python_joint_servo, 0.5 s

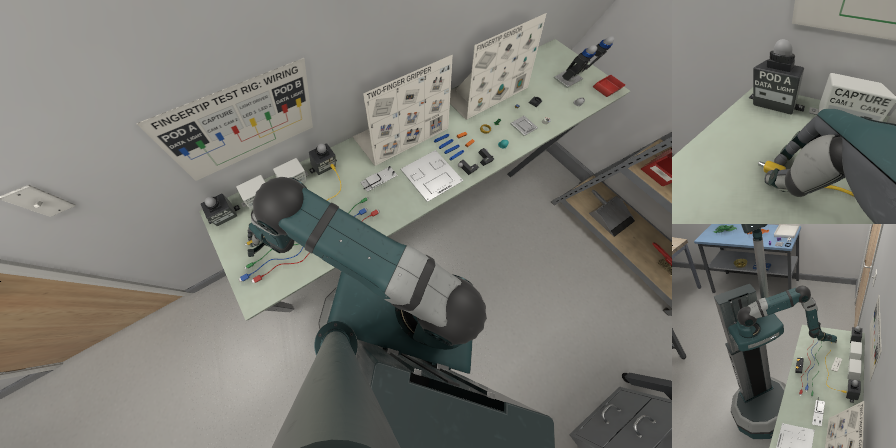R joints -76 71 101 -39 46, 164 578 14, -35 40 -85, 75 66 0, 1, tips 17 35 125, 16 59 126, 7 43 74. Torso joints 788. Base. Camera -6 188 894, 35 10 -93, 27 -96 0
arm.servo_j([-1.334, 1.236, 1.756, -0.677, 0.810])
arm.gripper.move(0.001)
arm.move_thumb(0.017, 0.035, 0.125)
arm.move_index(0.016, 0.059, 0.126)
arm.move_middle(0.007, 0.043, 0.074)
torso.move(0.788)
base.move(0.000, 0.000, 0.000)

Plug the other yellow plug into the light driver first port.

arm.servo_j([-1.312, 1.168, 1.824, -0.662, 0.842])
arm.gripper.move(0.000)
arm.move_thumb(0.017, 0.052, 0.118)
arm.move_index(0.018, 0.043, 0.119)
arm.move_middle(0.007, 0.043, 0.069)
